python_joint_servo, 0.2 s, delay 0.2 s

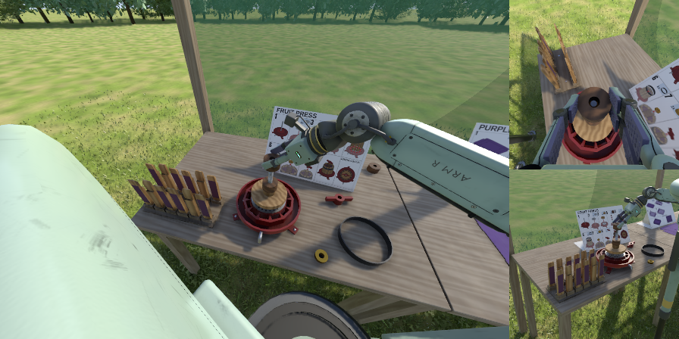R joints 57 108 -69 129 -49 52 -21, 550 245 1028, -2 70 -71, 100 4 1, 47. Torso joints 618. Base. Camera 220 51 1352, 56 45 -69, 62 -78 0
arm.servo_j([0.995, 1.880, -1.201, 2.243, -0.856, 0.908, -0.370])
arm.gripper.move(0.047)
torso.move(0.618)
base.move(0.000, 0.000, 0.000)

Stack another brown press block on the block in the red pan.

arm.servo_j([0.996, 1.838, -1.358, 2.319, -0.985, 0.795, -0.379])
arm.gripper.move(0.044)
